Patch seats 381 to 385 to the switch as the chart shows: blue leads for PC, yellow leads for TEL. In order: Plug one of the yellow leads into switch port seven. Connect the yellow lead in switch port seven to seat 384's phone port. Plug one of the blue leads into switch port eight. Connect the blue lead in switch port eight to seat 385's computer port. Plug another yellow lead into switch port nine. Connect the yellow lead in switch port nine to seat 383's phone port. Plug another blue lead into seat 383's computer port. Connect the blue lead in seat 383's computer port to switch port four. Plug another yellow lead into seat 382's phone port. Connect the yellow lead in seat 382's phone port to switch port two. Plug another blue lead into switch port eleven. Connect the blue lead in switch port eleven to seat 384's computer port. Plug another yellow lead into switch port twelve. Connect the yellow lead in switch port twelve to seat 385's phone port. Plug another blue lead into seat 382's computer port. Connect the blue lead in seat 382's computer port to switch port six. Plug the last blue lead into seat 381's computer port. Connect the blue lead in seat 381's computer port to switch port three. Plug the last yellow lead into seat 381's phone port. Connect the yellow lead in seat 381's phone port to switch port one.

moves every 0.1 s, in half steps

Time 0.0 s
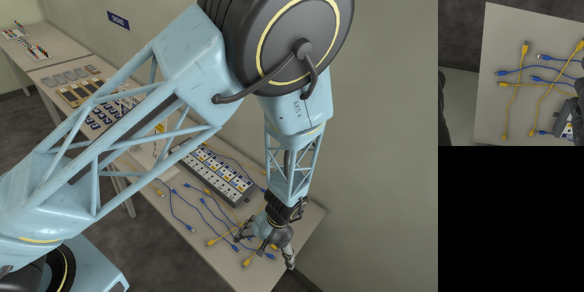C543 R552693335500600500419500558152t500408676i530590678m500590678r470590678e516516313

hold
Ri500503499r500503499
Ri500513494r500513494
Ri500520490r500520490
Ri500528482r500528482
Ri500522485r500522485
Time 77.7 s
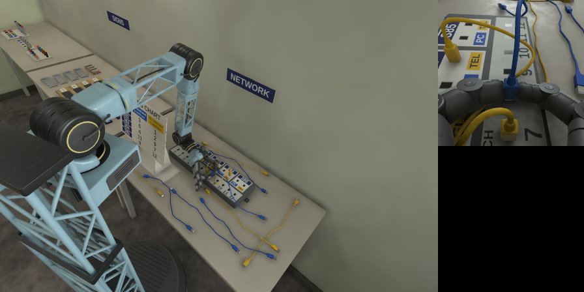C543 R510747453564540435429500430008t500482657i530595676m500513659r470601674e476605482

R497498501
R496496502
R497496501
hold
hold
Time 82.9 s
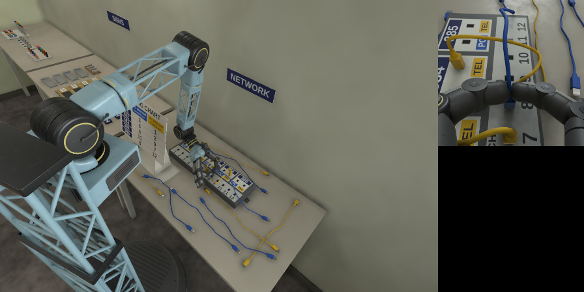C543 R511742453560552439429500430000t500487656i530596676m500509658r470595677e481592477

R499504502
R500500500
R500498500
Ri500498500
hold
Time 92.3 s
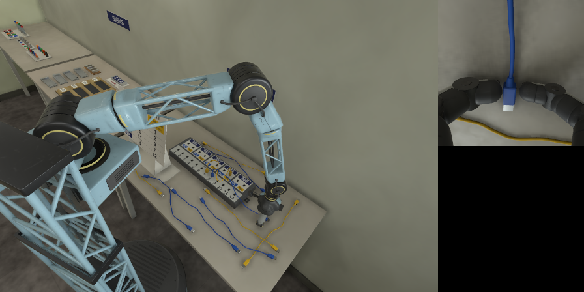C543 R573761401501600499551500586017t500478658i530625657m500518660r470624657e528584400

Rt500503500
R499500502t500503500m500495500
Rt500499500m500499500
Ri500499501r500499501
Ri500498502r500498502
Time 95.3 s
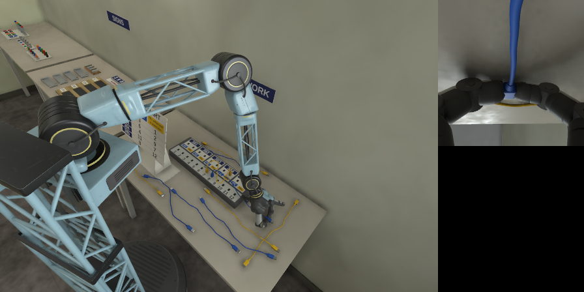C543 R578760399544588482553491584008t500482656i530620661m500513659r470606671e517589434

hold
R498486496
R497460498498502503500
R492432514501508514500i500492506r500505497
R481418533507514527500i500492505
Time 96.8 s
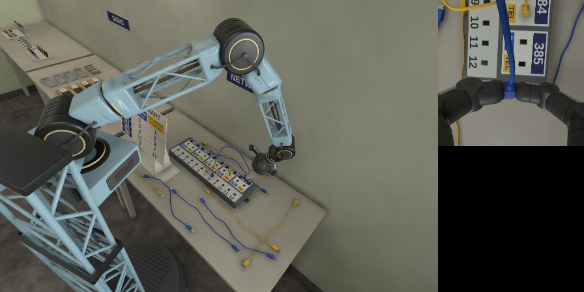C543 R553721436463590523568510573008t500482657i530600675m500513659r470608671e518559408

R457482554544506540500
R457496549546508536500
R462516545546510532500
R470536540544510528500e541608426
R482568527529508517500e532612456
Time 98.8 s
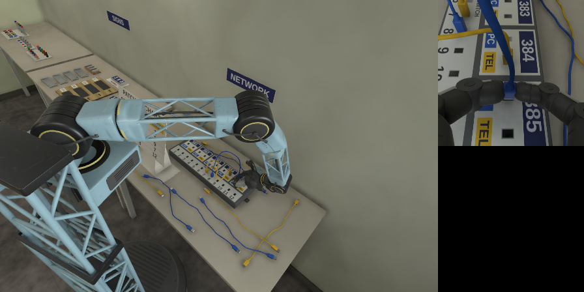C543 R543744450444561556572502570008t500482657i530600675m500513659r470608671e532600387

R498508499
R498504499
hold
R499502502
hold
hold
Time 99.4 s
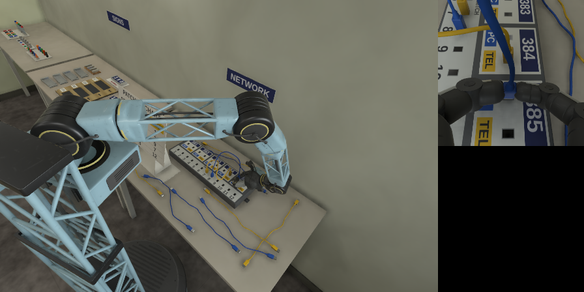C543 R543745450444561556572502570008t500482657i530600675m500513659r470608671e532600387

R499506502
R499512502
R496516502
R496516502
R497518505
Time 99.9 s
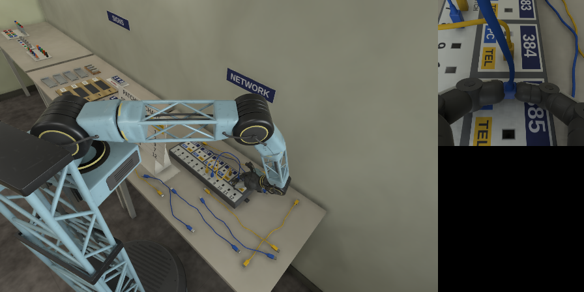C543 R542747450444561556572502570008t500482656i530600675m500513659r470608671e532602388

R497518505
hold
hold
hold
R498508503
R499504502
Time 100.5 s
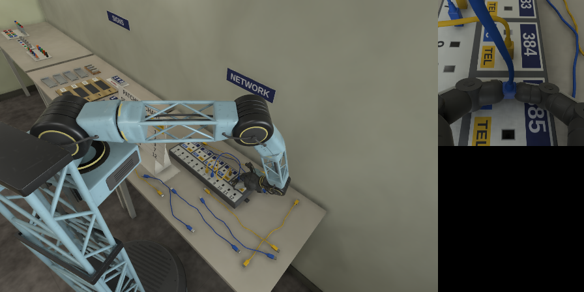C543 R542748450444561556572502570008t500481657i530600675m500513658r470608671e532603388

R499498502
R499494502
R500494500
hold
hold
R500500500t500512494m500481489
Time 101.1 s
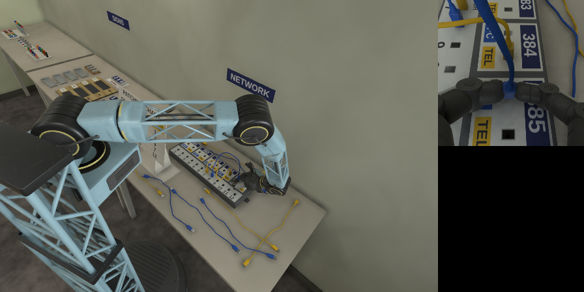C543 R542747450444561556572502570008t500482657i530600675m500513659r470608671e532603387

R500506500t500505498m500492497
Rt500499500m500499500
Rm500501500
Rt500499500
Rm500501500
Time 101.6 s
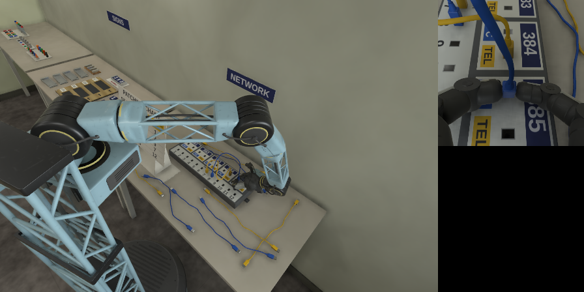C543 R543748450444561556572502570012t500479657i530600675m500515659r470608671e532604387

Rt500498500m500502500
Rt500495500i500507496m500507500r500505497
Rt500494500i500514491m500508500r500511492
Rt500496500i500514491m500505500
Rt500500501i500513490m500502501r500506495
R504492498t500499501i500513490m500502501r500505495
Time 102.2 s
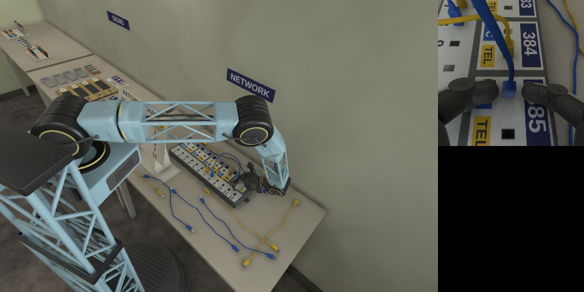C543 R542748450444561556572502570024t500474657i530614666m500522659r470617664e532604387

R510482492i500510492r500507494
R524464482503500499500t500499500i500507494m500502500r500508493
R540448475
R559432474
R564420482i500501499
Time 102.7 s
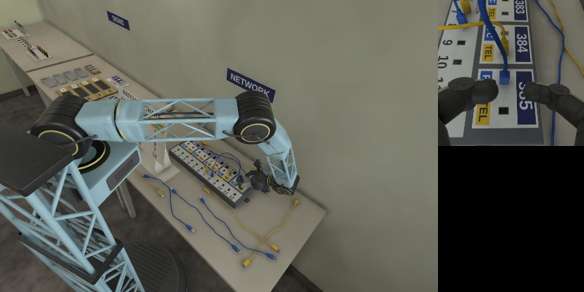C543 R551737445444560557572501570027t500474658i530624657m500524660r470624657e532597384

R548404489e491436499
R526396487498500499500
R518412462491502492500
R522442427482504487500
R527478402477506484500
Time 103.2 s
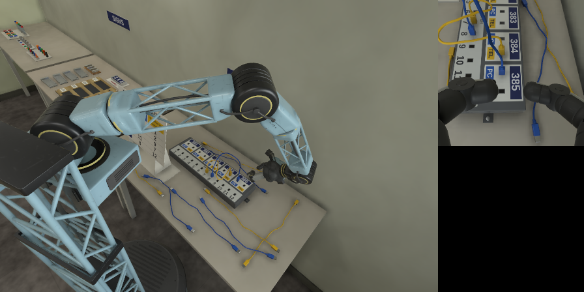C543 R560715436449567554573502568027t500474658i530624657m500524660r470624657e528576382

R531506395476506481500
R528524396474506480500
R527530398473506482500
R525536399472506481500
R523542400471506478500
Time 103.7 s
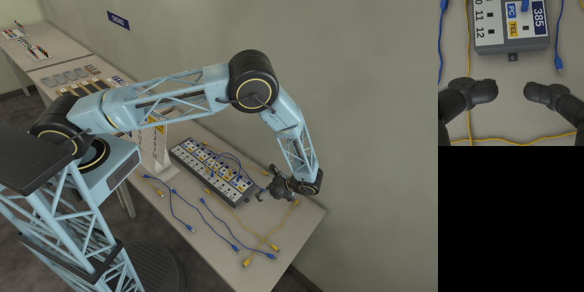C543 R568721408464585539578504563027t500474658i530624657m500524660r470624657e526567379

R523548402469506477500
R521554404469508477500
R519558407468508475500e501506526
R517562408467506474500
R516564412467504474500
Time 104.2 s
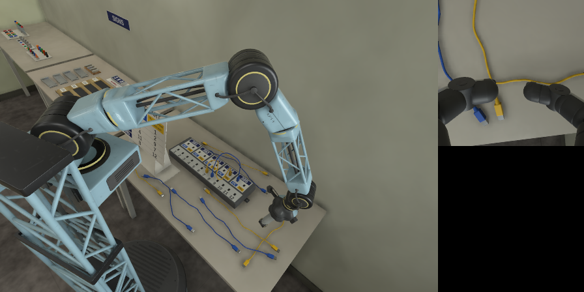C543 R574735382485598516583504556027t500474658i530624657m500524660r470624657e526568382

R515566419468504475500
R511562437477504480500
R504556461485504486500
R503534483492502490500
hold
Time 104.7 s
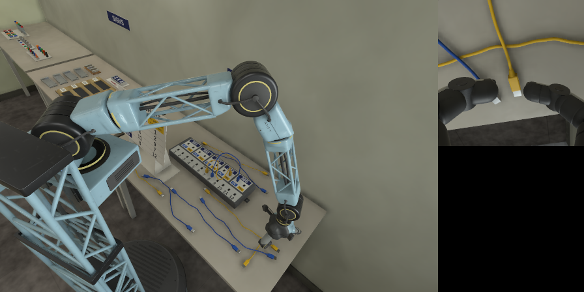C543 R576750367500600499585501553027t500474658i530624657m500524660r470624657e528576385

hold
hold
R506514497498506499500
R514530492498514499500
R515544490499518502500
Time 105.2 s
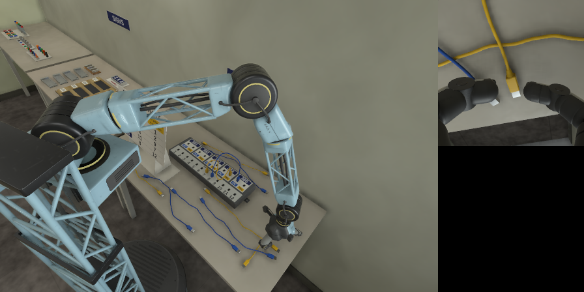C543 R578752367501600498587500549027t500474658i530624657m500524660r470624657e529579386

R511550490500518500500
R506540494498512499500
R502524497
R499510502
hold
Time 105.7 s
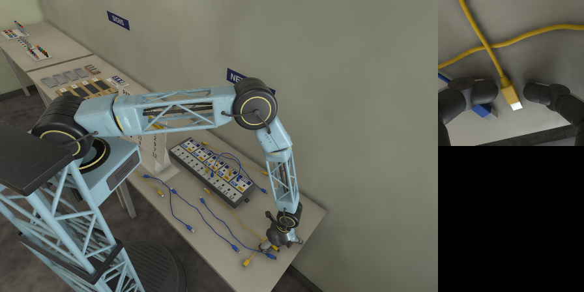C543 R580761365500600497591501541027t500474658i530624657m500524659r470624657e531588387

hold
R500504500
R500506500m500501501
hold
hold
R498502499t500503501m500498501
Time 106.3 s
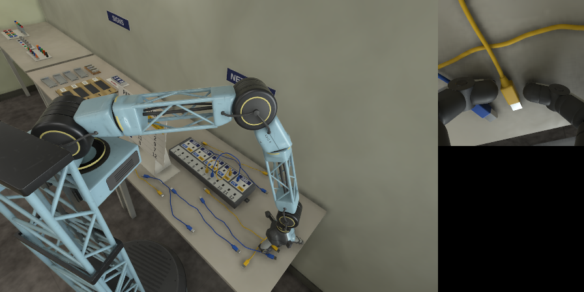C543 R580761365500600497591501541027t500474657i530624657m500523659r470624657e531588387

R498500499t500505501m500496501
hold
R499500502t500504500m500496500
Rt500503500m500495500
Rt500503500
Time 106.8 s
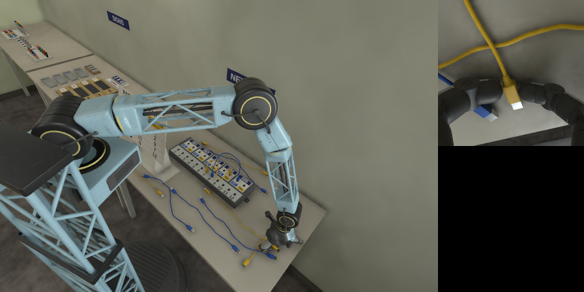C543 R579761365500600497591501541016t500479658i530624657m500518660r470624657e531588387

Rt500503500m500495500
Rt500499500m500499500
Rt500500498i500496504m500497498r500496504
Ri500493506r500493506
R501500503t500502499m500497499r500493506
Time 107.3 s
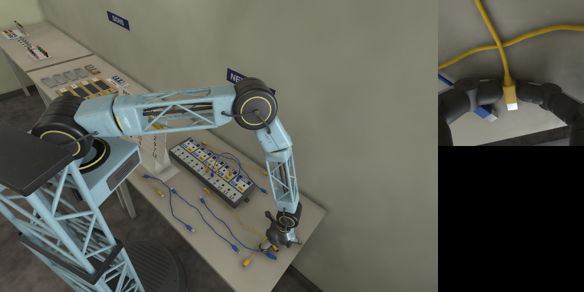C543 R580761365500600497591501541013t500479657i530621660m500515659r470620661e531588387

R508500507496498495500i500492506m500498500r500493506
R515500511487496490500i500492506m500499500r500493505
R520500514478492487500r500496503
R521502515471490483500t500501500r500500499
R519504516468490479500i500497502r500501499
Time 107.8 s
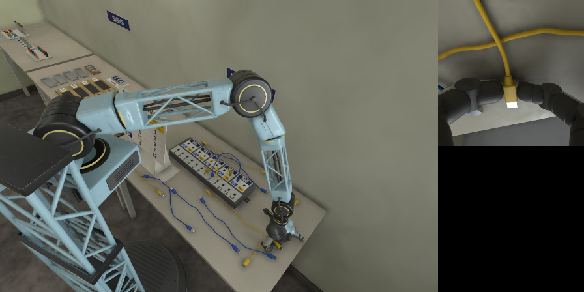C543 R584760368514598483589496546012t500480657i530617663m500516660r470614665e529588400

R518506513466490478500i500498501r500501499
R516506512468490479500i500499501r500501499
R519504516470492480500t500500501i500499501
R520506514474494485500r500502499
R520506514481494489500
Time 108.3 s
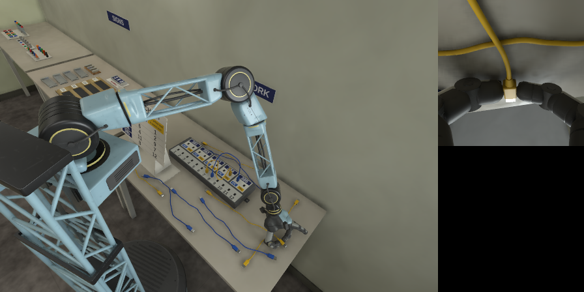C543 R590760371532588464584491553012t500480657i530619662m500516660r470617664e520598430

R514506508487496495500
Ri500499501
hold
Rr500500499
R500502500t500502500m500497499r500501499
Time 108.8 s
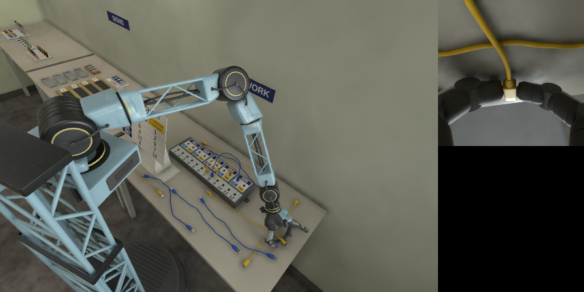C543 R591759371534586462583491555012t500480657i530620661m500516660r470616664e517602436

R500480500t500506497i500496503m500489494r500499501
R503452499500502500500t500512494i500493505m500481489r500494504
R517420507504510493500t500513493i500492506m500479487r500492506
R528400516510518487500i500492505m500481488r500492505
R533392524516524484500t500514493i500492505m500478487r500492505
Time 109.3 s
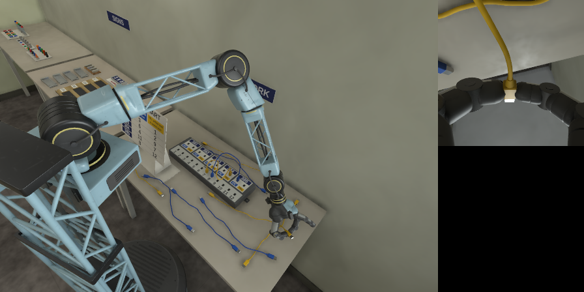C543 R595742374537585463587483547009t500482657i530610668m500514659r470609669e515590437

R534392522517526482500t500515492i500492505m500477485r500492505
R531392518517526482500i500492505m500476485r500492505
R527390521519524483500i500492505r500492504
R524388519520524482500i500493504
R521388515522526483500
